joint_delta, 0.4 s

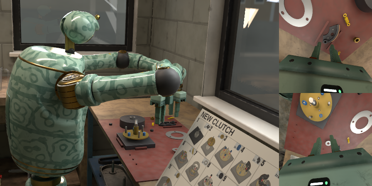R joints 116 35 -98 112 -111 103 -90, 453 -126 126, -1 0 -100, 73 68 0, 28. L joints 108 15 -106 60 132 -98 93, 627 125 68, 0 0 -100, -35 94 0, 29. Torso joints 257. Base. Camera -57 -1375 571, 31 92 -24, 95 -30 5

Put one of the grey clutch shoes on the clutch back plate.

R458490453307489456353500 L500499500499500499500500 B500500500
